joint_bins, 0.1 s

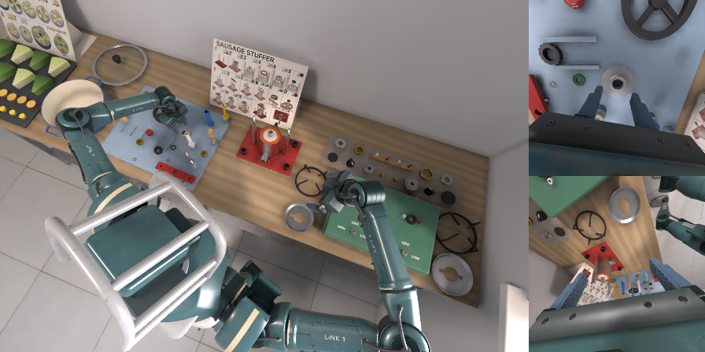R joints 126 57 -112 107 -56 72 -44, 441 -185 326, 10 41 -91, -100 2 -10, 110. L joints 100 76 -121 91 -88 68 -77, 418 479 72, 0 0 -100, 100 0 0, 49. Torso joints 450. Base. Camera 135 -178 1081, 30 20 -93, 60 -80 2

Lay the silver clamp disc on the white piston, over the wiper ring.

128 128 128 128 128 128 128 255 127 128 128 128 128 127 128 114 128 128 128 128
